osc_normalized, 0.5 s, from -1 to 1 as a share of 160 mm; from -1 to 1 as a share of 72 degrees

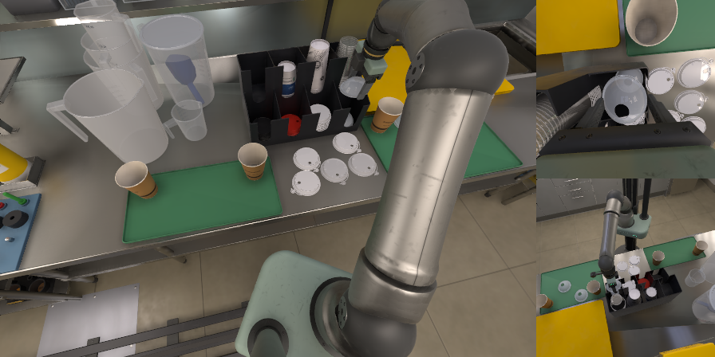R 687 121 181, 10 7 -99, -84 -53 -12, 77. Base. Head 20 60. Camera -6 173 672, 47 17 -87, 35 -94 0

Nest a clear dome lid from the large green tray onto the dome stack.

[0.018, 0.016, -0.456, 0.000, 0.000, 0.000, -0.32, 0.000, 0.000, 0.000, 0.000, 0.000]
